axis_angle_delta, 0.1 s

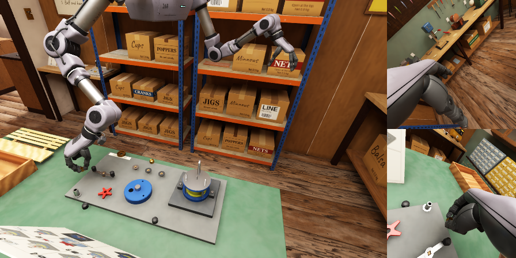R 84 -576 79, -1 -1 -100, -54 -84 1, 4, tips 15 38 125, 21 58 125, 5 56 126, -12 41 58, -27 38 52. L 530 325 354, 0 0 -100, -100 0 0, 96, tips 15 12 123, 26 -105 124, 5 -106 125, -16 -106 122, -40 -102 103. Base. Camera 708 -795 612, -45 71 -55, 83 55 4

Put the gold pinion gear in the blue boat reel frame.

right position: 3.3 1.7 3.8; rotation: 0.01 0.01 1.00 16.7; gripper: 0.0; thumb: 0.1 1.5 -0.5; index: 0.0 -0.6 -0.2; middle: 0.0 -0.7 -0.3; ring: 0.0 0.1 -0.1; little: 0.0 0.0 0.0
left position: 0.0 0.0 0.0; rotation: 0.78 -0.56 0.29 0.1
base: 0.0 0.0 0.0
